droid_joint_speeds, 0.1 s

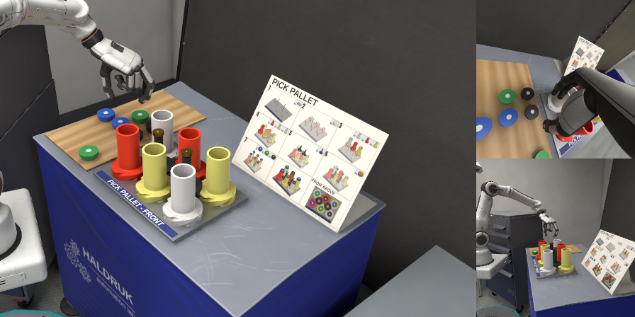R joints -51 13 100 -62 75 71, 514 358 183, 0 -2 -100, 92 -40 1, 72, tips 21 20 177, 34 113 178, 9 113 178, -14 57 94, -30 55 84. Torso joints 462. Base. Camera 166 -1123 1053, 36 72 -59, 91 -41 6

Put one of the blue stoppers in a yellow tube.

[-0.23, 0.23, -0.07, 0.06, -0.49, -0.04, 0.47, 0.000, 0.000, 0.000, 0.000, 0.000, 0.000, 0.000, 0.000, 0.000, 0.000, 0.000, 0.000, 0.000, 0.000, 0.000, 0.000, 0.000, 0.000, 0.00]
